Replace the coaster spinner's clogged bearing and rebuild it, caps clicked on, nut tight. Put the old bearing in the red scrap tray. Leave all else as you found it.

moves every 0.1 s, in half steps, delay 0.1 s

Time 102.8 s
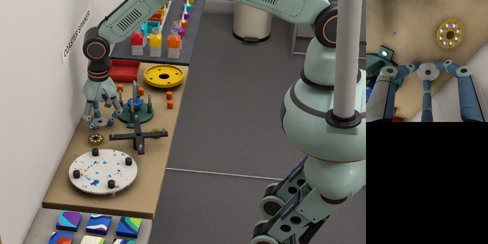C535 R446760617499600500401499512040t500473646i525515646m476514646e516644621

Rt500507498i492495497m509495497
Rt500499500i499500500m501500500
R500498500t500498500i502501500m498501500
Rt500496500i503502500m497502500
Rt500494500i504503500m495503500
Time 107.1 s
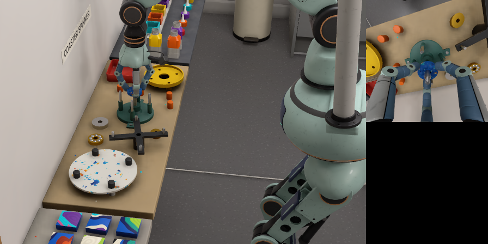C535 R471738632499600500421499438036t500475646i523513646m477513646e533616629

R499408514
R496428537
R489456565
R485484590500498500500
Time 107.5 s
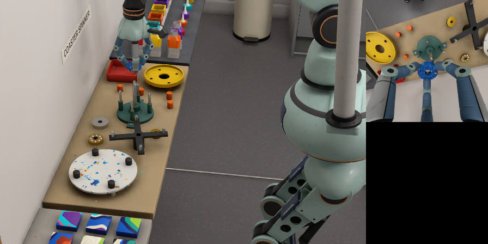C535 R470721637499600500421499438036t500475646i523513646m477513646e541608630

R481506604
R483520605
R483530603
R483536600
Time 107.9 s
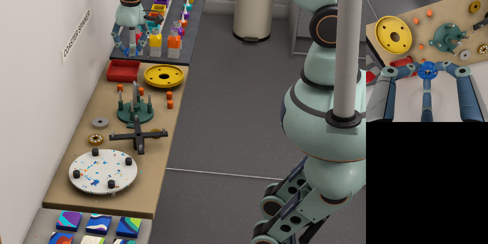C535 R466722659500600499422499438036t500475646i523513646m477513646e539612639

R483542597503498500500
R483548597
R483552591
R486556583
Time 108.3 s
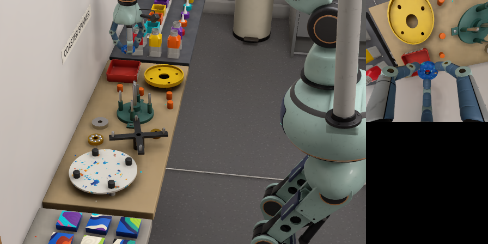C535 R463732680500600500422500437036t500475646i523513646m477513646e533623650

R489556562
R494554535
R498536513
R499516501
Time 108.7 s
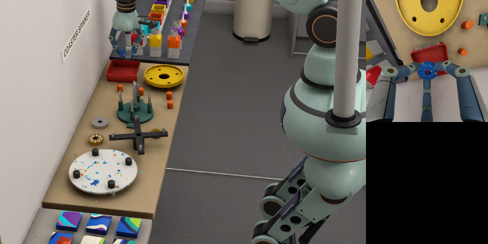C535 R461744691500600500422500437036t500475646i523513646m477513646e528635658

hold
hold
hold
hold
R500518497
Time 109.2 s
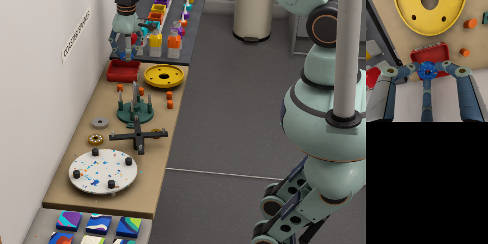C535 R461745691500600500422500437036t500475646i523513646m477513646e527636658

R499538496500498500500
R499550496
R497550497
R500542497
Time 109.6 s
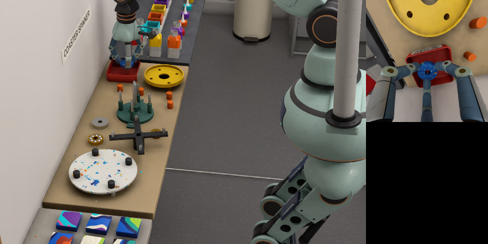C535 R460753690500600500423500436036t500475646i523513646m477513646e526640659

R500528500
R500514500
R500504500t500511496i485493494m515490493
hold
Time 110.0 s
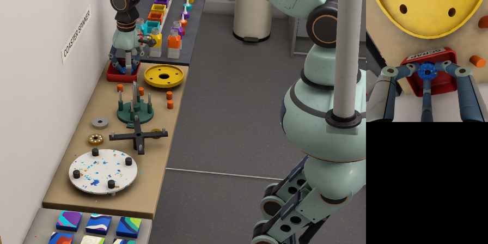C535 R460759690500600500423500436036t500475646i523513646m477513646e524644659

hold
Rt500509497i489494496m512493495
Rt500503499i496498499m504498499
R500498500t500499500i501500500m499501500
Rt500497500i503501500m497502500
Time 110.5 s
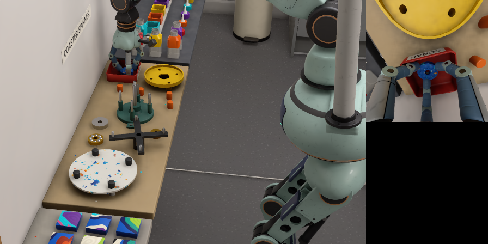C535 R460759690500600500423500436037t500474646i523514646m476513646e524644659

Rt500495500i504502500m496502500
R500494500t500492500i506504500m494504500
R500472500t500494500i505503500m496503500
R500448497i503501500
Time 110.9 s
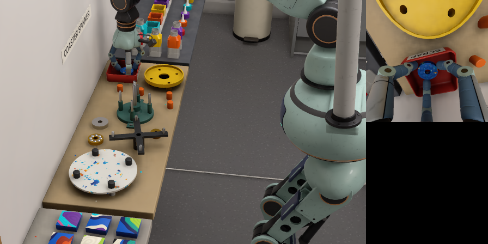C535 R460758690500600500423500436048t500468646i527516646m472516647e524643659

R500432479500504500500i501500500
R495430456500506500500
R490442430499510499500
R486456410499512499500
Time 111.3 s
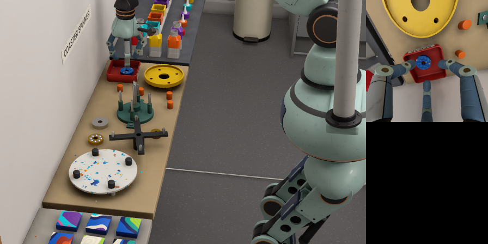C535 R460745685499600500421500438054t500465646i530517646m470517647e527634655

R484470403500514500500
R485478397499514501500
R485486397497514500500
R483490399499514499500
